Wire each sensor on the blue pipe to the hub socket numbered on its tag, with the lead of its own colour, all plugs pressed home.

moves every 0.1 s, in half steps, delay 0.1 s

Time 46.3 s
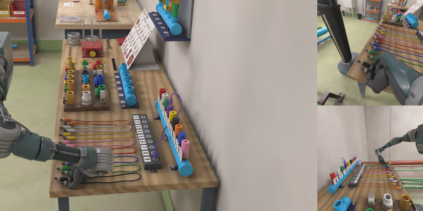C527 R435730550451587492483500599001t518535606i518558609m506543567r490540559l479540554e399654504

R499492503t504527480i507473478l500501498
R501468504501500496500t504528479i507473477m500501498
R510446509500502487500t504526482i506474480m500501498r499501498l500501499
R524434519498506475500t503522486i505477484m500501498l500501498
R535434526497508467500t502518489i504481487m500501498r500501498
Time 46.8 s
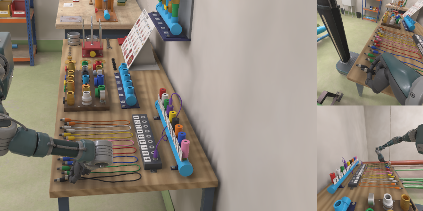C527 R437722551456590492485501599001t518535607i518558609m506544563r490542556l478541551e396652502

R539440527496508463500t501514492i503484490r500501499l500501499
R540444528497510463500r500502499
R540446528497510463500
R542446530497510463500
R545450533497508463500
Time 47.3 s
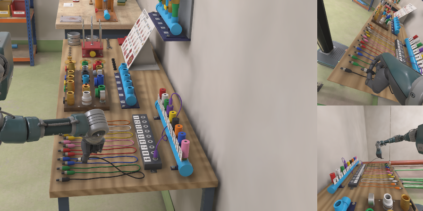C527 R449707558488599492494508600002t518534607i519558609m506545561r490544555l478542550e390646500

R554454538497508463500
R564460543497508463500t502515492m500500501r500500501l500500501
R572464549497510461500
R577468551497510461500t502516491i502484489
R580470552497508461500t502519488i503481486e545502518
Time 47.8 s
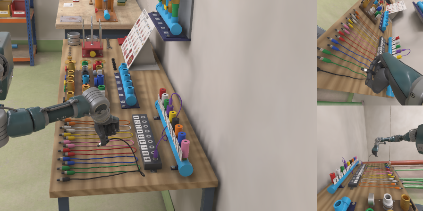C527 R468696569521597489506510599002t518534607i519557609m506545562r490544556l478542551e394646501

R581470554497508461500t503522486i504478484e548498521
R581470554497510461500t503524483i505476481e549504525
R580472552497510463500t504527481i506475479
R580472552496508463500t504529478i507473476
R580472552495508462500
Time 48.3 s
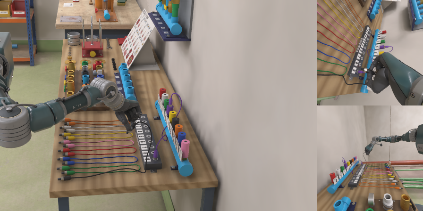C527 R491688583551584484517508598001t518535607i518557609m506545562r490544556l478542551e407648507

R580478552497510461500
R574492548497510461500
R561518540495510462500
R532562525496508465500
R508596512496506472500
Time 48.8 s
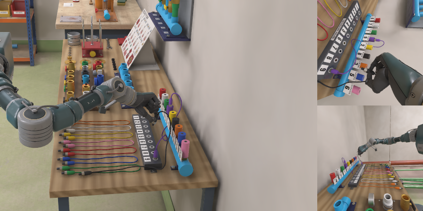C527 R511686595575562477528503596001t518535607i518558609m506545562r490544556l478542551e419653517

R492610503496504478500
R489602500498504484500
R493580498
R496552499
R498524501499500498500
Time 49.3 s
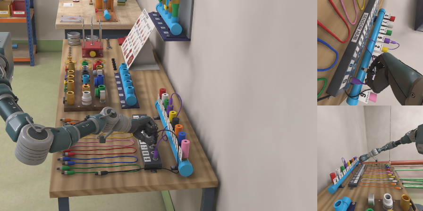C527 R511710595582551474531499595001t518535607i518558609m506545562r490544556l478542551e416670519

hold
hold
R498498501
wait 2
R496502501
R492510501e499498498
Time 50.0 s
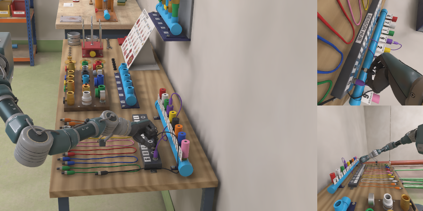C527 R511712595582550474531499595001t518535607i518558609m506545562r490544556l478542551e416672520

R492514501
R496512501
hold
R503502503
R505502502
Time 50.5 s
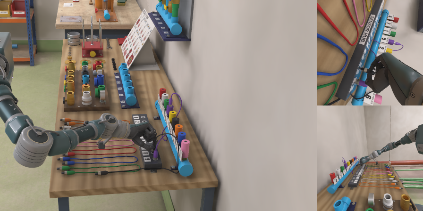C527 R510715595582550474531499595001t518535607i518558609m506545562r490544556l478542551e416672520

R507502502
R503502501
R496504501
R494504500
hold
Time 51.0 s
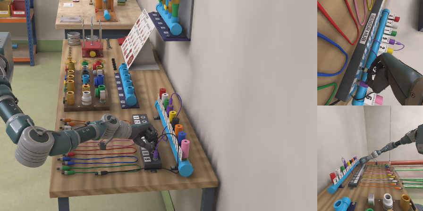C527 R511715596582550474531499595001t518536607i518558609m506545562r490544556l478542551e416673521

R496502501
hold
hold
R491504503
R487508505
R489512504
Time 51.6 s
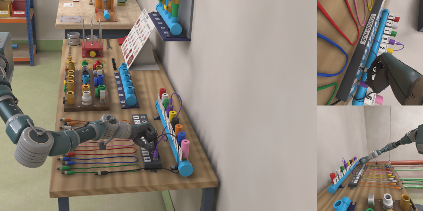C527 R511716596582550474531499595001t518536607i518558609m506545562r490544556l478542551e416673520

R492516501
R494522500
R493528498
R492536496
R490538497t506526480
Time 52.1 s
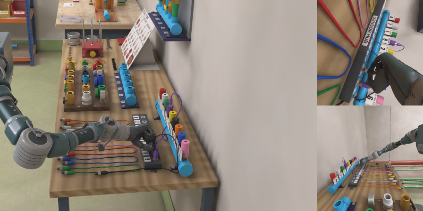C527 R510717596583549474531499595001t515537606i518559609m506545562r490544556l478542551e415674521

R490532495
R490530495
R492528494
R494526496
R497512499
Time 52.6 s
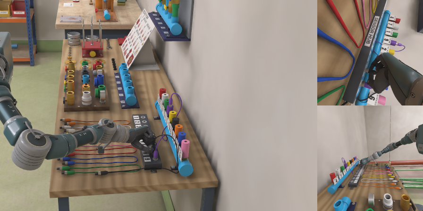C527 R509719595583549474531498595000t513537605i518560609m506545562r490544556l478542551e414676521

R499498503
R499494503
hold
hold
Rt505521486i505476483
R497496503t502508496i502490496
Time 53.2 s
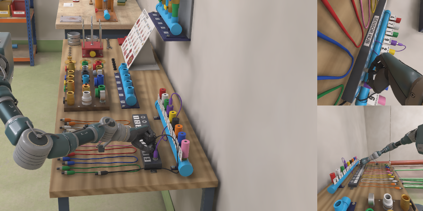C527 R510718595582550474531499595001t515537605i518560609m506545562r490544556l478542551e415675520

Rt500499500i500501500
hold
Rt499498500i499502500
Rt499498500i499502500
Rt500494500i499505499m500499502r500499501l500499501
Rt501492501i499506498m500499506r500500503l500499503
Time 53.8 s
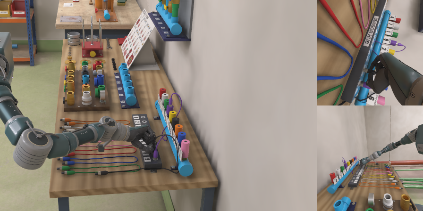C527 R509718596582550474531499595004t515534606i518562610m506545562r490544556l478542551e415674521

Rt502495500i500503498r500499505l501499504
Rt502498500m500500506r500496505l501498506
R487494505m500500506r500498506l501499503
R466482512r500500503
R445468517500498506500m500500503r500501503l500500502
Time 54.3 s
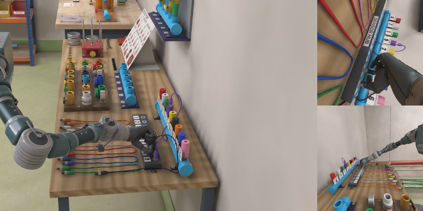C527 R509718596582550474531499595012t517528606i517567608m506544571r490540562l478540557e415674520

R431460522500494519500r500500502
R434462517500490530500
R452470502500488536500m500500501
R472476487499488540500l501499501
R484480478499490540500
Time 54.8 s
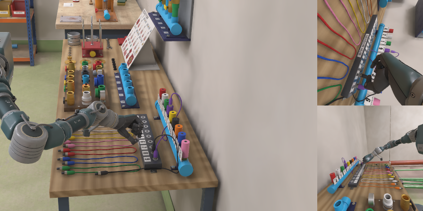C527 R494710599573565478524505597012t517528606i517567608m506544574r490541566l478540559e414664515

R488482477501490538500
R491484474501488538500
R493486473501488540500
R495486474501488540500
R493488475501488538500
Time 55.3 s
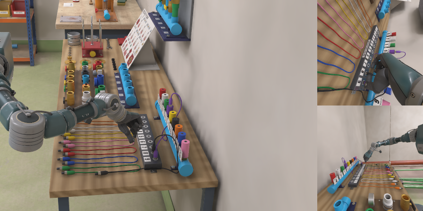C527 R490707592548586484511512599012t517528606i517567608m506544574r490541566l479539560e415654513

R491490475501488538500
R491492474501488538500e521492516
R489494476501488538500e524492519
R488496477501490538500
R485498476499490539500
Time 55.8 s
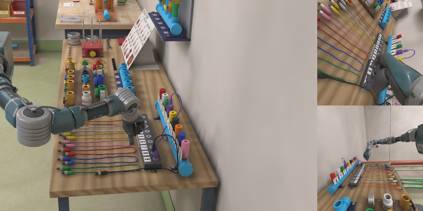C527 R488705585518598488495513599012t517528606i517567608m506544574r490541566l479539560e419652517

R483502476499488539500
R479506478501488538500
R476510479501490538500
R471514478499490539500
R470518481499488539500
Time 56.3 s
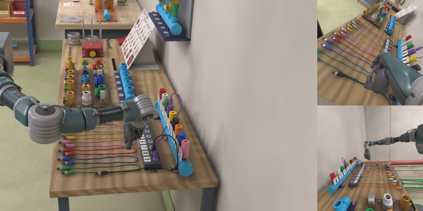C527 R482706578484598489481508598012t517528606i517567608m506544574r490541566l479539560e426653523

R468518482498488537500
R471516483499490532500
R476514487499492528500
R482510491498494520500
hold
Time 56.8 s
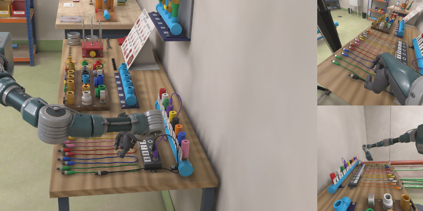C527 R474710573456588485470501595012t517528606i517567608m506544574r490541566l479539560e431658530

hold
hold
R488514496
R475530490e486506484
R469538483e482508479
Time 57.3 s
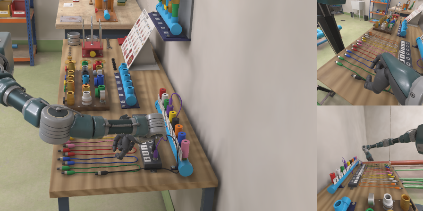C527 R472712572452586484469501595012t517528606i517567608m506544574r490541566l479539560e431659531

R469536483e480510479
R470538487502500499500e481516483
R473538488e482512485
R475538490
R478536491
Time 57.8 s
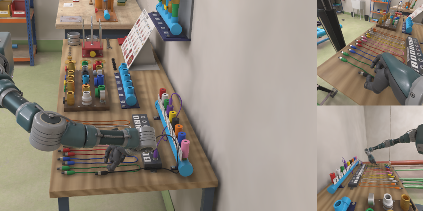C527 R465722568452587484469500595012t517528606i517567608m506544574r490541566l479539560e425661525

R488522489
R499506485
R505498483
R503498484
R500500489
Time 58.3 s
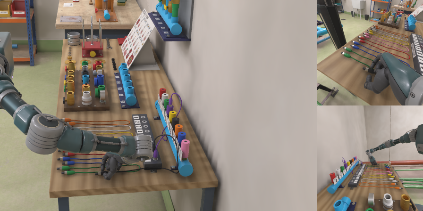C527 R463728564452587485469500595012t517528606i517567608m506544574r490541566l479539560e424663524

R499502498
R498508507
R495512510
R494508508
hold
